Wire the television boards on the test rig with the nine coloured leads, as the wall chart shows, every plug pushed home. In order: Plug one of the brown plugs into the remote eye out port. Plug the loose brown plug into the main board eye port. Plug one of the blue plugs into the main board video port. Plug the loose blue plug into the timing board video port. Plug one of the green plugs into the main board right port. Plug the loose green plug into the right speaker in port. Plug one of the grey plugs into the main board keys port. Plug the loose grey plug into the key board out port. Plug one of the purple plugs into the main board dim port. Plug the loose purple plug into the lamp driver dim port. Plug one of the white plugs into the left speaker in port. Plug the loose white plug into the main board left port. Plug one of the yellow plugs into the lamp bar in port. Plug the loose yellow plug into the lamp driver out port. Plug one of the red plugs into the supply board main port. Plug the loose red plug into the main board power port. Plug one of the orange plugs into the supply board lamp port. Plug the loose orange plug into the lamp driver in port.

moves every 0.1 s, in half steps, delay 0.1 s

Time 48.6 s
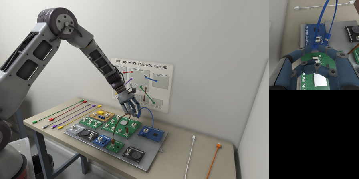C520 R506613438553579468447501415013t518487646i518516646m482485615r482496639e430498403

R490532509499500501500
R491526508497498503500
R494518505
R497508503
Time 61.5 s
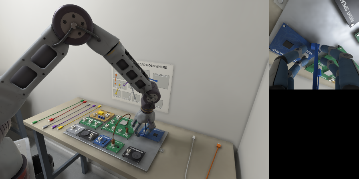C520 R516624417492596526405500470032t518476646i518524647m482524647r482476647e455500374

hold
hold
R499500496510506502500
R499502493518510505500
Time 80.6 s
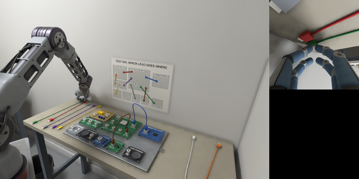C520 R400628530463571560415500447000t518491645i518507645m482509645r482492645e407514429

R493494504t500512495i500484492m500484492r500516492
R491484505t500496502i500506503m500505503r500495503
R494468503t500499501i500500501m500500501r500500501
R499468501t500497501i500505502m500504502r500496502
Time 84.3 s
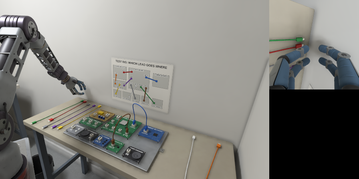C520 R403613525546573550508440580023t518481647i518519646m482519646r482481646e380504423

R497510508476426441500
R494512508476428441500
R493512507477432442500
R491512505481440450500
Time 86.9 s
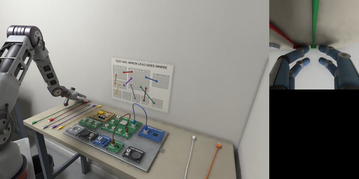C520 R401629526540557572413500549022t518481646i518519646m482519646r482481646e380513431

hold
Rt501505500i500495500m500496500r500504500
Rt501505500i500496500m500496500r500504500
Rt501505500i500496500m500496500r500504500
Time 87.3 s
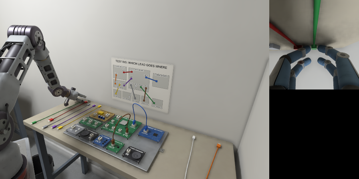C520 R402629526539557572413498549015t518485647i518516646m482516646r482484646e380513431

R499504501t501505500i500495500m500496500r500504500
Rt501501499i500500501m500496500r500505500
Rt501500499i500501500m500496500
Rm500496500r500505500
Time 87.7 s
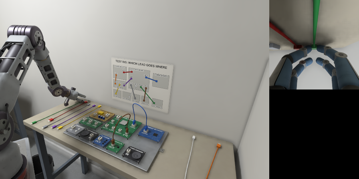C520 R402629526539557572413498549010t518487647i518514647m482511646r482489646e380513431

R500504500i500501500m500495500r500505500
Rm500495500r500505500
Rt500506498i500490497m500491496r500509496
Rt500521490i500470484m500472482r500528482
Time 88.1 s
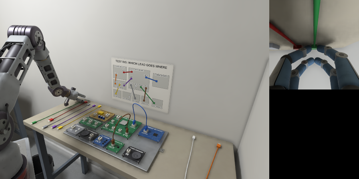C520 R402629527539557572413498549011t518487646i518514647m482507647r482493647e380513431

Rt500533479i500455467m500458464r500542464
Rt501536475i500453461m500455459r500545458
Ri500453462r500545459
Rm500456461
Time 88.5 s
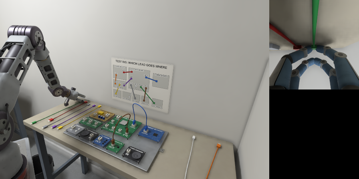C520 R402629527539557572413498549006t518490645i518512645m482505645r482496645e380513431

Rt500534476m500489493r500512492
Rm500512501r500489501
hold
Rm500514501r500487501
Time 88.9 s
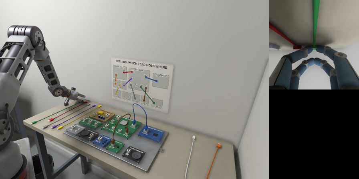C520 R402629527539557572413498549006t518490645i518512645m482506645r482494645e380513431

Rm500514502r500485502
hold
Rm500506501
hold
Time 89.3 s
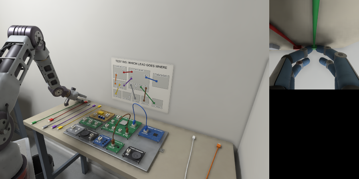C520 R402630527539557572413498549006t518490645i518512645m482522646r482478647e380513431

hold
hold
R497496497
R497486494500500500500
R495472491
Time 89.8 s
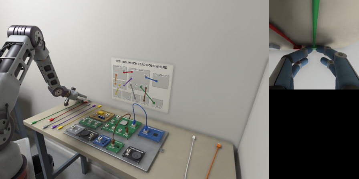C520 R402629526539557572413498549006t518490645i518512645m482524647r482476647e380513431

R495458488503498500500
R495442483501496501500
R498430474500494503500
R498412472495488507500
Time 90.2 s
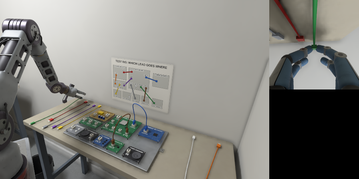C520 R401620523538557573412497548006t518490645i518512645m482524647r482476647e380507426

R498400469491480508500
R497382465487472509500
R495372459487466509500
R489362456488460508500
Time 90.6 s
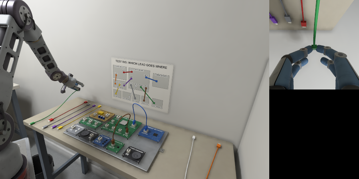C520 R400599517523563574406494534006t518490645i518512645m482524647r482476647e385491409

R486360453491458505500
R485362454493456504500
R489368456496454501500
R499380457494452500500
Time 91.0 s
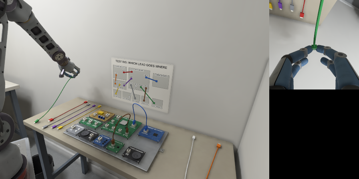C520 R396571507500568573400493506006t518490645i518512645m482524647r482476647e389478384

R510392458493454498500
R530412459489454497500
R546430458486456494500
R566446453486460491500
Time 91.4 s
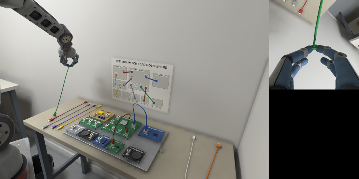C520 R399551498478572566403494475006t518490645i518512645m482525647r482476647e392474370

R577452448488466490500
R592454440492474491500
R600450432495484491500
R607444421496492493500
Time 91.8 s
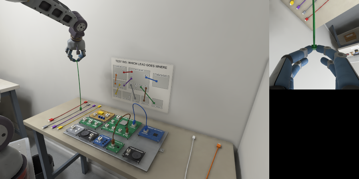C520 R415541487470578555411498455006t518490645i518512645m482525647r482476647e395473367

R607438415498500491500
R606434411498508491500
R603428408496516493500
R603432411496528496500
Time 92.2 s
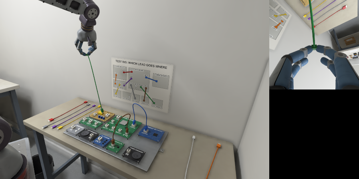C520 R437528469475580555410502456006t518490645i518512645m482525647r482476647e396472360

R604440415496536498500
R607456421494538503500
R611470425493534504500
R616488428491522505500
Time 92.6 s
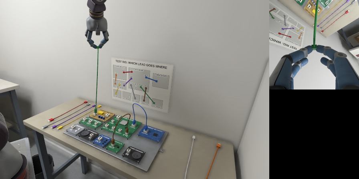C520 R458517452487582556403501477006t518490645i518512645m482525647r482476647e395471354

R618500424491508505500
R618512421493488504500
R615516416497472503500
R617522411500464503500
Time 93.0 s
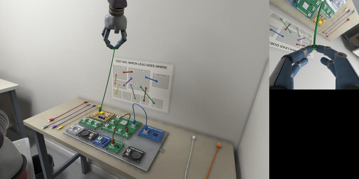C520 R481517437485584552403497477006t518490645i518512645m482525647r482476647e405473357

R616522407504462502500
R613524407507468502500
R610530410506476503500
R605536419503486503500
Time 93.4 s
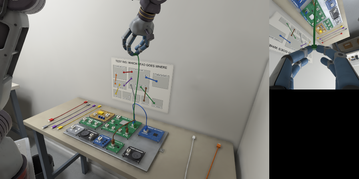C520 R504522418472582550411497454006t518490645i518512645m482525647r482476647e428480360

R603540432501492501500
R597540446499498501500
R592542461494504500500
R589538481490516498500
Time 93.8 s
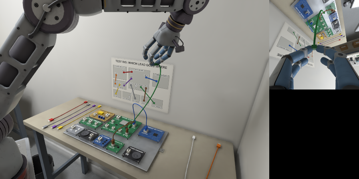C520 R524530405468582548413495450006t518490645i518512645m482525647r482476647e450492358

R589534494486528497500
R582528503490524493500
R572524507495512488500
R552516506500502489500
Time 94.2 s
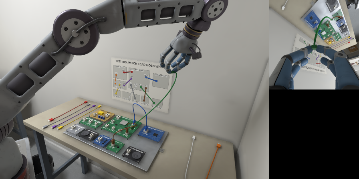C520 R541536403478586546407496463006t518490645i518512645m482525647r482476647e464505359

R534512504502500493500
R514504501502500496500
R506502500
hold
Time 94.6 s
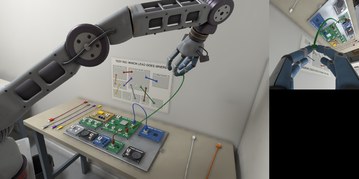C520 R548539404482587547407500463006t518490645i518512645m482525647r482476647e470512360

hold
hold
hold
R500506500499500501500
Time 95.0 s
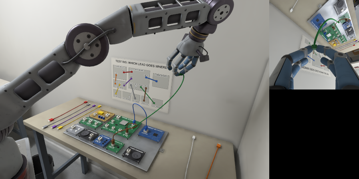C520 R548539404482587547407500464006t518490645i518512645m482525647r482476647e470512360

R499516501498500504500
R493526504500500508500
R483534505500498511500
R470542509
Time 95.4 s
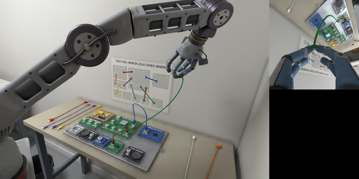C520 R547542405478586546407496464006t518490645i518512645m482525647r482476647e470513360

R457548510499494501500
R444552510500484494500
R437560512503474489500
R430562516506466486500
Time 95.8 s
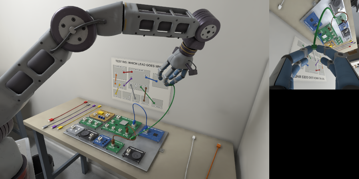C520 R538552406475586545410496457006t518490645i518512645m482525647r482476647e462503361

R427562515509466483500
R430560513521476475500
R429550508535488467500
R430546510538502459500
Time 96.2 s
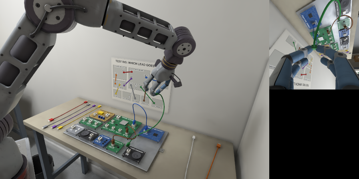C520 R524564410478584550421515441006t518490645i518512645m482525647r482476647e449492360

R433548513533514450500
R436548516524522443500
R441548516511524438500
R450548516497522440500
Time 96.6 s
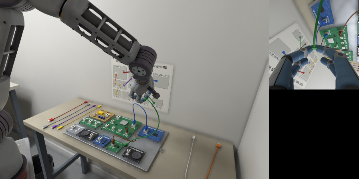C520 R512573413512573567428553455006t518490645i518512645m482525647r482476647e427479354

R460542513484518450500
R468540513475512458500
R470540517455508460500
R468546521435506462500
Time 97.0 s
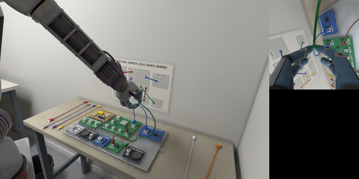C520 R505581416544570556445570455006t518490645i518512645m482525647r482476647e412474355

R467550523418502464500
R468556521412500470500
R468558519417500487500
R472552517426502503500
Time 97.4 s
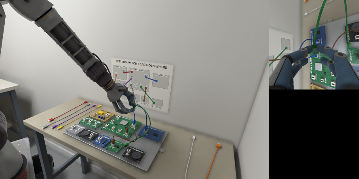C520 R499592419562578514458547422006t518490645i518512645m482525647r482476647e409475364

R474554516436506516500
R472558520442510523500
R471562519458512522500
R472560517
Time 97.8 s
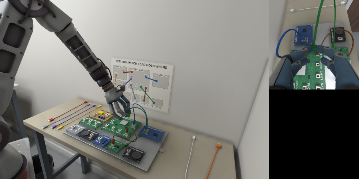C520 R492603422552582476452505412006t518490645i518512645m482525647r482476647e417482383

R474556513497504503500
R477552513
R480546510500500500500
R486538508497498503500
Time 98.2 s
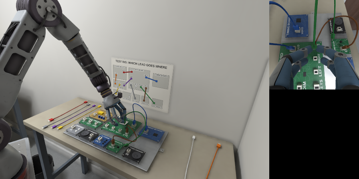C520 R487615424549582471449500414006t518490645i518512645m482525647r482476647e421488393

R490528507497498503500
R494520503
R496510501499500501500
hold
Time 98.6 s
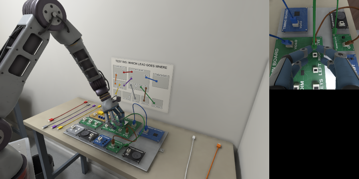C520 R485620425549582470450498413006t518490645i518512645m482525647r482476647e422491398

hold
hold
R496502501503500503500
R491504502504500507500
R490504504505500509500
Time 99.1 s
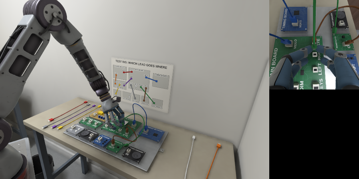C520 R485620425548583470450497413006t518490645i518512645m482525647r482476647e422492398

R490504504505500509500
R490504504504500507500
R491504502504500507500
R494506503
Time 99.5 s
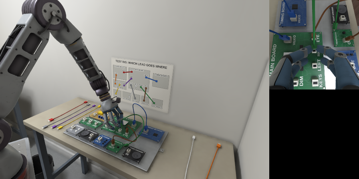C520 R482621426543586473450497413006t518490645i518512645m482525647r482476647e422491397

R499508501
R500510500
R500508500
R500508500501500504500
